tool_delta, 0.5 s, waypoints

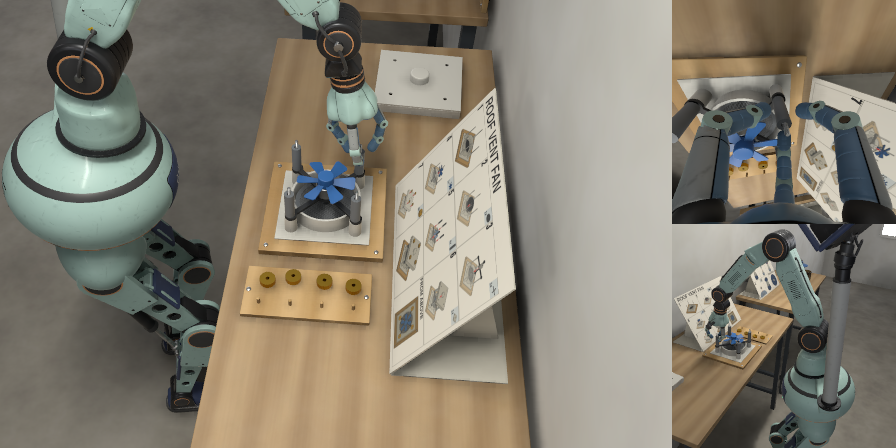R 58 960 986, 17 98 -8, 81 -19 -56, 34, tips 0 -25 147, 21 12 146, -22 13 146. Base. Camera 1071, 1 77 64, 100 -1 0

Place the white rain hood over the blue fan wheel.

R500501495500500500520t500491500i509505500m492505500 B500500500
